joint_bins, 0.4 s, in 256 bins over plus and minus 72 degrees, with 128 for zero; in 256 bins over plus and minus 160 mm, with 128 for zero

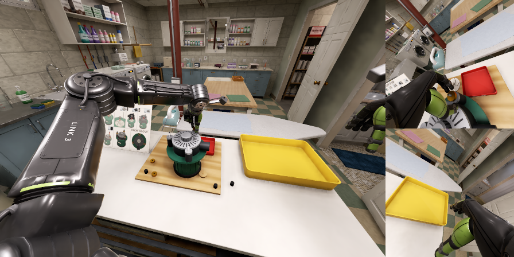R joints 119 44 -93 84 -96 81 -137, 577 -239 1209, -1 0 -100, 100 -4 -1, 96, tips 15 -12 123, 21 106 124, 4 106 125, -13 107 122, -28 104 102. L joints 122 39 -122 91 77 -78 89, 580 279 1079, -2 1 -100, -78 -63 1, 33, tips 15 -23 124, 23 -71 125, 6 -71 125, -10 -40 64, -21 -39 57. Torso joints 434. Base. Camera 103 41 1424, 74 39 -55, 47 -88 0

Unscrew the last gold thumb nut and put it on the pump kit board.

128 128 128 128 128 128 128 255 128 128 128 128 128 128 128 128 128 128 128 128 128 128 128 122 149 138 129 146 163 39 88 128 128 128 128 128 128 128 128 128 128 128 130 128 128 129 129 128 128 128
